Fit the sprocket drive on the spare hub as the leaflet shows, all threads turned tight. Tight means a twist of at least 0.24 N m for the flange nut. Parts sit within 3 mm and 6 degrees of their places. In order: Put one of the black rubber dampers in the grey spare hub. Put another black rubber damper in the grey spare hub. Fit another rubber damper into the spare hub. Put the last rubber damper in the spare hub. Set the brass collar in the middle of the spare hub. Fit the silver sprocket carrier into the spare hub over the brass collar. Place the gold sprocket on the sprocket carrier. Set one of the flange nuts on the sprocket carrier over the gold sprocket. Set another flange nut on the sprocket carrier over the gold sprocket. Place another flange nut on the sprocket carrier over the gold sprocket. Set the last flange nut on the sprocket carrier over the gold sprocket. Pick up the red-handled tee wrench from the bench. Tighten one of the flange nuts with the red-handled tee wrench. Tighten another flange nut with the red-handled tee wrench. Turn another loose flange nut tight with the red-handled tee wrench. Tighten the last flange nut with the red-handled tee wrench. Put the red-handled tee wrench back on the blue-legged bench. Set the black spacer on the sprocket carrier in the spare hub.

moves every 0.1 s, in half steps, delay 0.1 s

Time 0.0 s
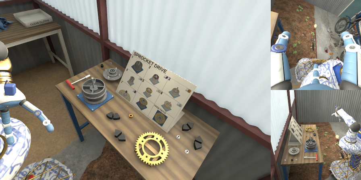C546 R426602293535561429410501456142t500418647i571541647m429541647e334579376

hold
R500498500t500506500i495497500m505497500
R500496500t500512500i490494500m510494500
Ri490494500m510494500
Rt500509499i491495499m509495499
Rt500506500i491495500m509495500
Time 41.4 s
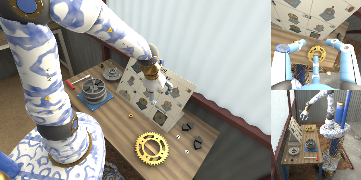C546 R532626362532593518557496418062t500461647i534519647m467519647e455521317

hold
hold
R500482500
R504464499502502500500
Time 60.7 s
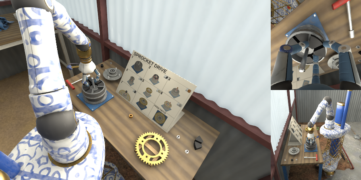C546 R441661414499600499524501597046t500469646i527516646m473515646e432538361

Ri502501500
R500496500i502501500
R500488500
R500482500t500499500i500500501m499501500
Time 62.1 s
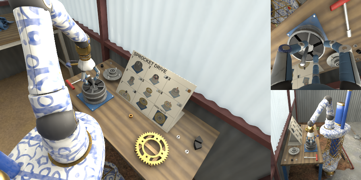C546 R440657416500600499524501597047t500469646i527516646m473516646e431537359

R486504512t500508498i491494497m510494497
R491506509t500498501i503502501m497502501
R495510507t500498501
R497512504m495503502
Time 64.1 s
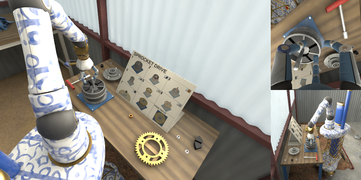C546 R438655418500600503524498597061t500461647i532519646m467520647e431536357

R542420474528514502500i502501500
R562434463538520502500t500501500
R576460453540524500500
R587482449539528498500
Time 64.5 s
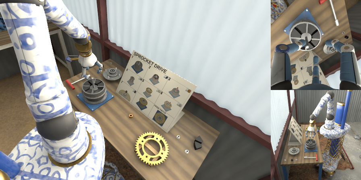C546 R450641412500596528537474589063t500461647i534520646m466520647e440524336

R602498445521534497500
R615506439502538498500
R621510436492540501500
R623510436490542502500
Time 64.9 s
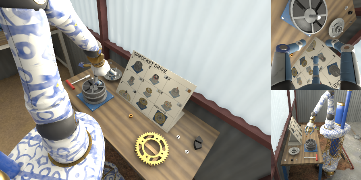C546 R472641399509594534558467575062t500461647i534520646m466520647e447522327

R625508434492542501500
R625510436494540499500
R625510434498542498500
R627510435501542494500
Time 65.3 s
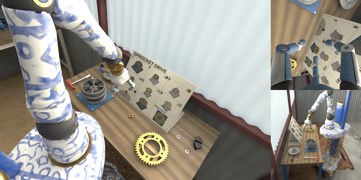C546 R498643385517595527578470555062t500461647i534520646m466520647e452522328

R626508432505542491500
R626510432508542487500
R624510432510542487500
R624510434508540489500
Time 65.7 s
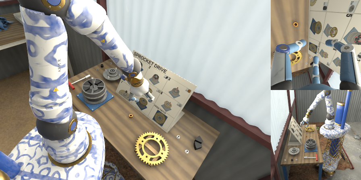C546 R524645371532591526588462527062t500461647i534520646m466520647e460523330

R624510432507540491500
R621508436507540495500e565520510
R624506434507540497500e564524516
R623506438507538497500e566530518
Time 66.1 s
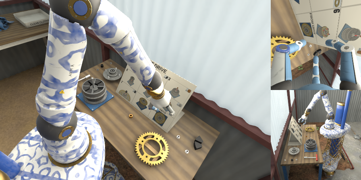C546 R550646356542589519591458499062t500461647i534520646m466520647e474527332

R623508436509538497500e567536525
R623508438508538503500e567546541
R617506447503534517500e569566565
R608506454500530528500e578586573
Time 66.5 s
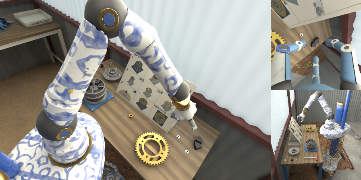C546 R575648343541590512589463472062t500461647i534520646m466520647e489538340

R594514458496528536500
R581526460494524540500
R563550469494518542500
R548574477494514540500
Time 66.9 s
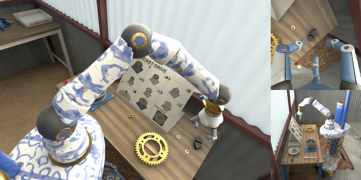C546 R592654334514599502589488457062t500461647i534520646m466520647e509561347

R526584490496508528500
R509578497500502514500
R500558502501500504500
R500540502
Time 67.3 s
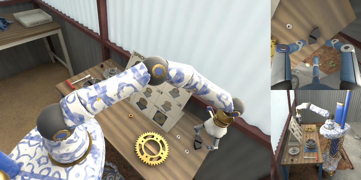C546 R595670332500600500588500453062t500461647i534520646m466520647e520578343

R502520502
R500506500500498500500
hold
hold
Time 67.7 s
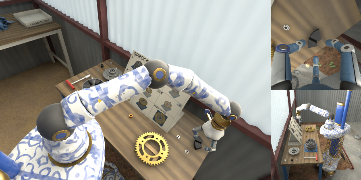C546 R595673332500600500589500454062t500461647i534520646m466520647e520579343

hold
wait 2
R499514504
R499528508
R498536510
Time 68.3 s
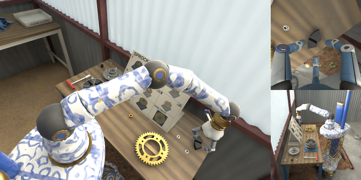C546 R595676333500600500589500454062t500461647i534520646m466520647e521581343

R499536508
R499532504
R500524500
R500514500
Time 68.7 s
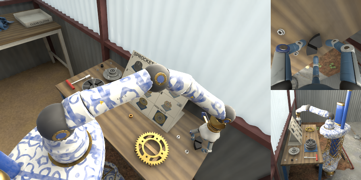C546 R595683334500600500589500454062t500461647i534520646m466520647e522585343

R500504500
R500500500
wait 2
Rt500506500i496497500m505497500
Rt500511500i491494500m510494500
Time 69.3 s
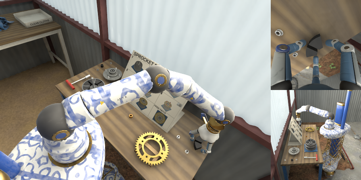C546 R595683334500600500589500454061t500462647i533519646m466519647e522585343

Rt500512500i490494500m510494500
Rt500504500i496498500m504498500
Rt500504499i495498499m505497499
Rt500505498i494496497m507496497
hold
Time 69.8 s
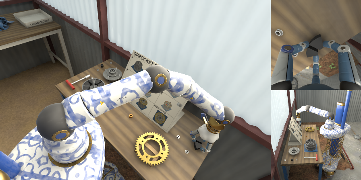C546 R595683334500600500589500454044t500471647i526515647m474515647e522585343

Rt500506498i493496498m507496497
hold
Rm506496498
hold
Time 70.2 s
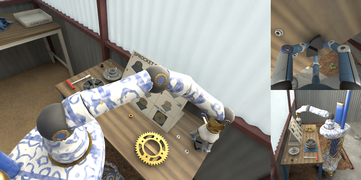C546 R595683334500600500589500454042t500471646i525514646m475515646e522585343

R500488500
R500472500
R498448500501500494500
R494426501502498486500e467432519
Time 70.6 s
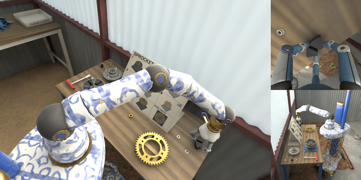C546 R595680334500600500589500454042t500471646i525515646m475514646e520581344

R487410504504494476500
R478408509503488466500
R466414513504482460500
R450422521502476460500
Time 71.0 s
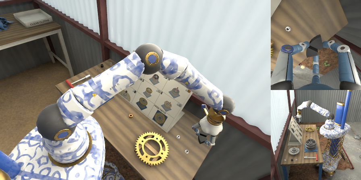C546 R592661336520598504590483460042t500471646i525515646m475514646e507558347

R433438528498468461500
R416454536494458463500
R401468541486450472500i494495498
R390480546480442485500
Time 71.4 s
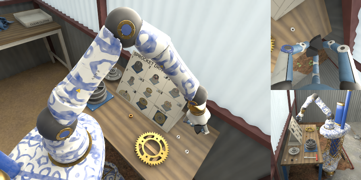C546 R578649343545588512589456485042t500471646i525515646m475514646e488535336

R387492553477438494500
R386500555476438500500
R386502557478438501500
R386502555480438501500
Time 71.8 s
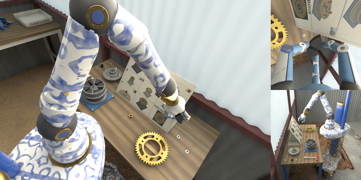C546 R553647354544588518582453531042t500471646i525514646m475514646e475527330

R389502554480438501500
R388500556480436501500
R390500556481436505500
R392500554478438509500
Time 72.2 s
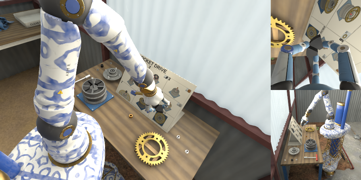C546 R529646366535591523558460571042t500471646i525514646m475514646e463524329

R392500554478438511500
R390498556478438509500
R390498556481436505500
R388498556485434504500
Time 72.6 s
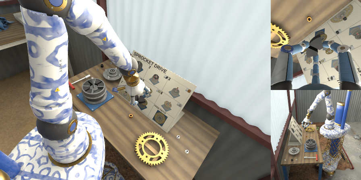C546 R506646377520596521521475594042t500471646i525514646m475514646e455523329

R386498557490432502500
R384498557492432499500
R386496555492434497500
R389496554490436498500
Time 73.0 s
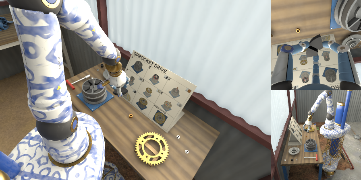C546 R482646389510597521473482595042t500471646i525514646m475514646e451523330

R397498553483440503500m505495499e477508541
R403500552473444506500
R418514544469452505500
R444536532477466503500
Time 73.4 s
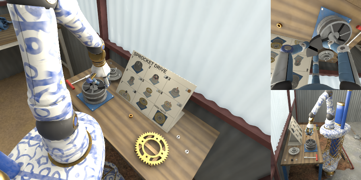C546 R460646400502600509436495577042t500471646i525514646m474514647e446526341

R469548517488482502500
R487544506
R498528502500498502500
R502510500
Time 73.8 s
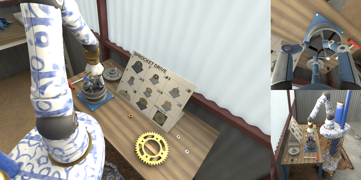C546 R454655402500600500427500569042t500471646i525514646m474514647e445530351

R502502500500500500500
hold
hold
hold
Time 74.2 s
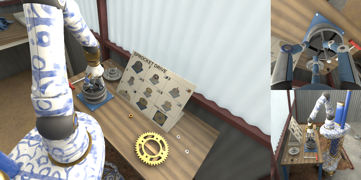C546 R455656403500600500427500568042t500471646i525514646m474514647e445530351

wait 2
R498506498
R497512495498498500500
R497516495
R498516498
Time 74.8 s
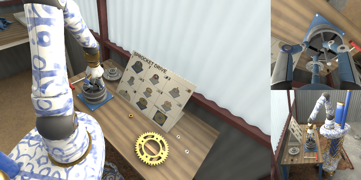C546 R454658402500600499426501568042t500471646i525514646m474514647e445531353

R500518500
R500516500
R500512498i495495498m507495497
hold
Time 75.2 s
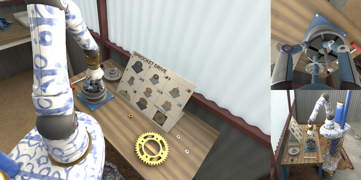C546 R454661402500600499426501568042t500472646i525514646m474514647e445533355

hold
hold
R500500500
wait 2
Rt500503499i497498499m503498499
Rt500501500i499500500m500500501
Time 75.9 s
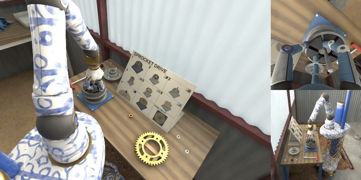C546 R454661402500600499426501568042t500471646i525514646m475514646e445533355

Rt500499500i501501500m499500500
Rt500498500i502501500m499501500
Rt500497500i502501500m498501499
Ri502501500
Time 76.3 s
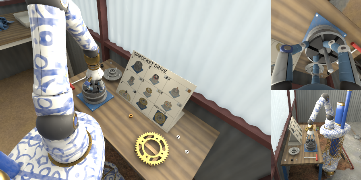C546 R454661402500600499426501568046t500469646i527515646m473515647e445533355

Rm498501500
Rt500499500
R500496500t500499500
R500488500t500499500
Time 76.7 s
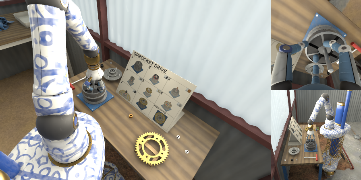C546 R454661402500600499426501568049t500467647i528516647m472516647e445533355

R500482500i501501500
R500482500
R500486500
hold
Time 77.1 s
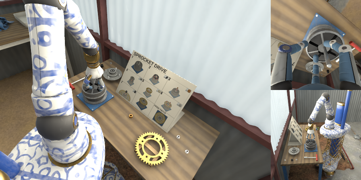C546 R454658402500600499426501568050t500467647i529517647m471516647e445531352

hold
hold
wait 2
R500482500t500505500i496497500m505498500
R505464497502500500500
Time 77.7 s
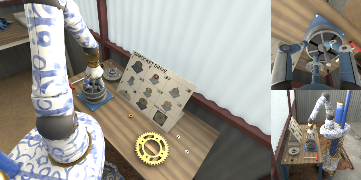C546 R454656402500600499426501568049t500468647i529517647m472516647e445530351

R525458484510504500500t500505500i496497500m505497500
R549466469521512497500t500504500i496498500m503498500
R569490458527518494500t500503499i496498498m504497498
R583516450528520492500t500502500i498499500m501499500
